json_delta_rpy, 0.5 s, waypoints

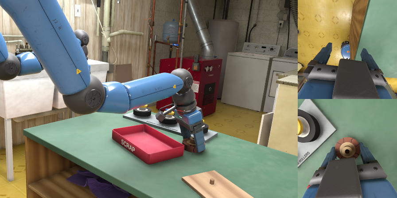R 642 -305 20, 32 -13 -94, -38 -93 0, 73. L 554 241 87, 0 0 -100, 0 -100 0, 94. Base. Camera -130 -800 385, 71 66 -25, 69 -72 8

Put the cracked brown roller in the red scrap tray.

{"right": {"position": {"x": -24.8, "y": 20.5, "z": 40.2}, "rotation": {"roll": 0.0, "pitch": 0.0, "yaw": -0.5}, "grip": 0.65}, "left": {"position": {"x": 0.1, "y": 0.1, "z": 0.2}}, "base": {"forward": 0.2, "left": 0.0, "turn_left": 0.0}}
